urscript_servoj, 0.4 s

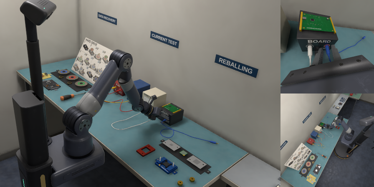R joints -5 52 97 -135 31 -62, 648 -28 52, 78 -29 -55, 3 -87 50, 30. Torso joints 529. Base. Camera -516 -1078 1018, 59 66 -46, 76 -64 6
servoj([-0.0891, 0.9132, 1.6947, -2.3623, 0.5417, -1.0827])
rq_move(186)
set_torso([0.529])
set_base([0.000, 0.000, 0.0000])

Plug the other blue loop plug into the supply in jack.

servoj([-0.0990, 0.8095, 1.7832, -2.2297, 0.5760, -1.1164])
rq_move(175)
